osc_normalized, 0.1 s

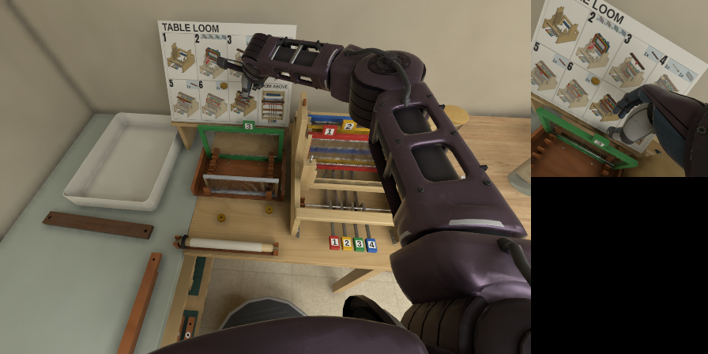R 697 -52 1072, 7 25 -97, 97 -26 0, 22, tips 13 22 104, 20 56 105, 5 57 105, -8 34 56, -18 33 50. Base. Head -10 56. Camera 122 -12 1487, 55 -10 -83, -17 -99 0

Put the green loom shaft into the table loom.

[0.004, -0.001, -0.144, 0.000, 0.000, 0.000, 0.45, 0.000, 0.000, 0.000, 0.000, 0.000, 0.000, 0.000, 0.000, 0.000, 0.000, 0.000, 0.000, 0.000, 0.000, 0.000, 0.000, 0.000, 0.000, 0.000, 0.000]
